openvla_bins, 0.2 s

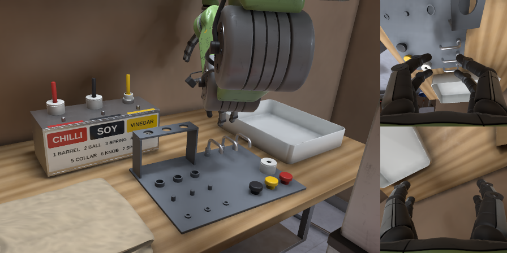R 58 -251 1232, -7 92 39, -97 2 -22, 126, tips 18 -74 147, 18 74 147, -18 74 147, -18 -74 147. L 86 -31 950, 12 88 46, -40 -38 83, 47, tips 18 32 146, 18 -32 146, -18 -32 146, -18 32 146. Base. Camera 501, 6 -92 -39

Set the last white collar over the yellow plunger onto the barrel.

128 128 128 128 128 128 255 128 128 128 128 128 128 128 128 128 128 128 128 161 146 129 131 123 120 96 128 128 128 128 128 128 128 128 128 128 128 128 128 128 128
